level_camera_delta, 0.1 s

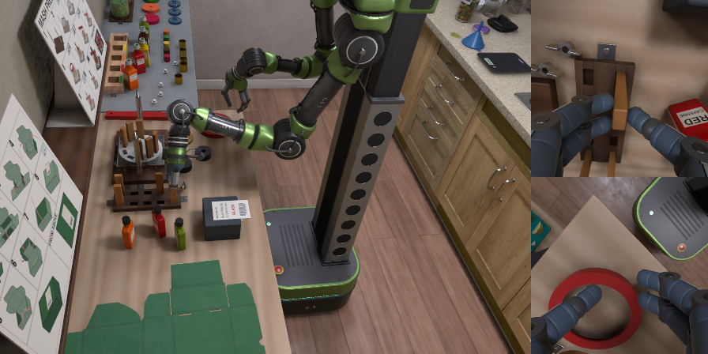R -22 1086 1513, 0 100 0, 86 0 -52, 32, tips 0 -25 145, 12 24 146, -12 24 147. L -198 1067 1049, -14 99 -2, 16 0 -99, 12, tips 0 15 145, 12 -14 146, -12 -14 146. Base. Camera 1170, 6 69 72, 100 -9 0

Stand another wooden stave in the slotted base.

R500500500500500500499t500500500i500500500m500500500 L500501500500500500488t500499500i500501500m500501500 B500500500
